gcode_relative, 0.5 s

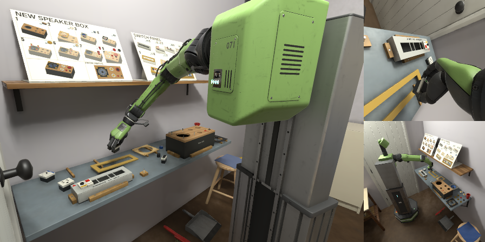R 299 -652 882, 26 -42 -87, 73 68 -11, 39, tips 15 20 124, 24 74 125, 6 75 125, -10 43 56. Base. Camera 377 333 1271, -41 -88 -25, -91 42 3

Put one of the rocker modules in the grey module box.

G91 G1 X33.1 Y-25.1 Z5.9 A-3.3 B-5.4 C-17.2 S24.5
